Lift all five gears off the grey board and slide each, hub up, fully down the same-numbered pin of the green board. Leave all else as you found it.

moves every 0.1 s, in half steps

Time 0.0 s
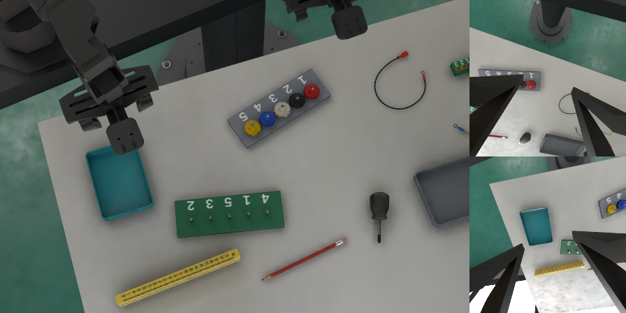C570 R446804379499600501590501543066 L531816435501600501590498543066

R503488499497500497500 L499478497495500502500
R508494501497498497500 L503476503
R518504503497496497496 L510476512
R534512511497490497500 L526474529
R554518520495486496495 L541462545
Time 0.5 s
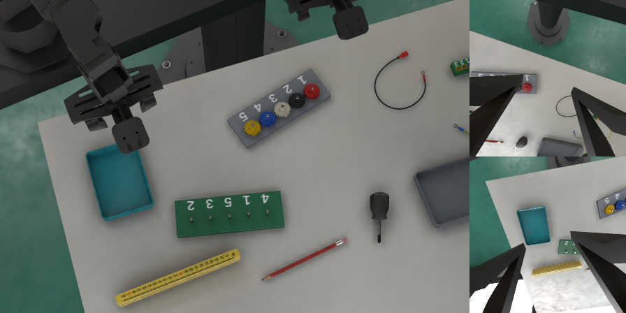C570 R449805379500600500589500546057 L533818438502600503590497543066

R579520529494480493500 L556458557
R603522538491474490496 L567462566
R618526544490470488500 L568468564
R626526545488470485495 L563470560
R629526544488470485500 L547472545
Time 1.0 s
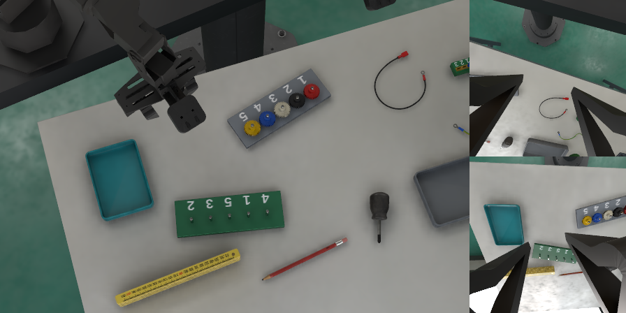C570 R469812387505600495579499561048 L545817451502600502590498543066

R627526543488472485496 L532472529
R626528545488472485500 L516472514
R626528547488472485495
R625528548488472485500 L504472501
R625532548488470485496
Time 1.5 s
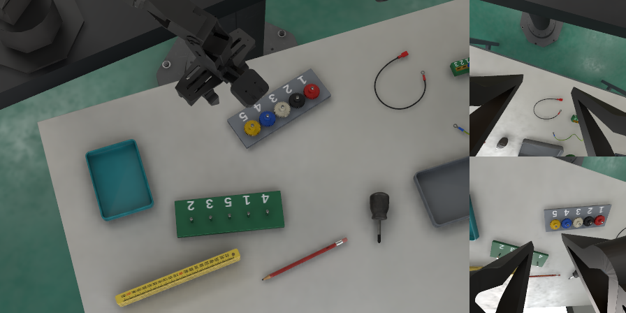C570 R492820397514599492565497576035 L548817454502600502590498543066

R625534548488470485500
R623536548488468485494
R623538548488468485500
R622540550488466485500
R619542548489464483500
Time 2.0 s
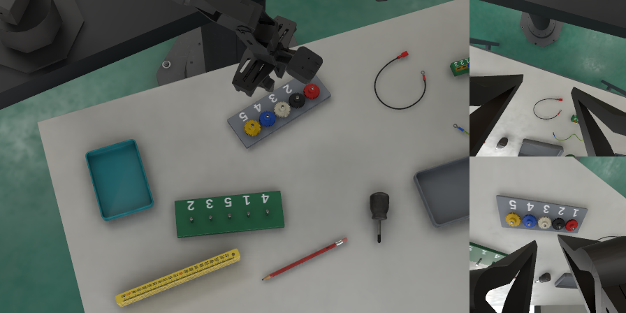C570 R515831408522597490547499588029 L548817454502600502590498543066

R613544546487462482500
R599542537487462482500
R579536527489466483500
R554526516492474486500
R531518507495482490500
